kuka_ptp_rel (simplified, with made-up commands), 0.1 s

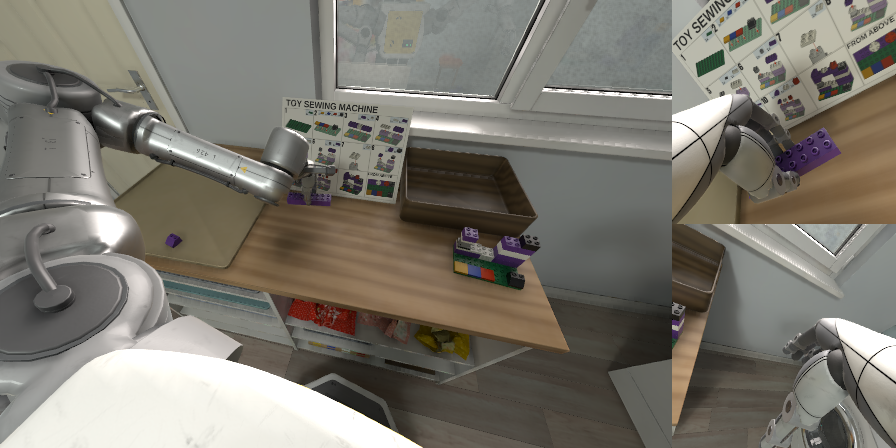R joints 35 125 -37 118 -84 47 -140, 463 -469 248, 0 0 -100, 97 -26 0, 104, tips 9 -10 133, 25 112 135, 7 113 135, -11 113 131. L joints 77 82 -94 139 41 -76 109, 552 307 99, 0 1 -100, -93 -37 0, 25, tips 15 -28 134, 26 -70 135, 7 -70 135, -11 -46 60. Torso joints 637. Base. Head 24 48. Camera 126 32 534, 61 27 -74, 41 -91 0

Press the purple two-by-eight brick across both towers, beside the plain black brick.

R: PTP_REL {A1 0.22, A2 0.17, A3 0.15, A4 -0.18, A5 0.52, A6 0.30, A7 -0.41}
L: PTP_REL {A1 1.63, A2 -2.97, A3 0.36, A4 0.11, A5 1.29, A6 -1.54, A7 1.37}
L: GRIP(10.5)
SET_torso({t1 -3.4})
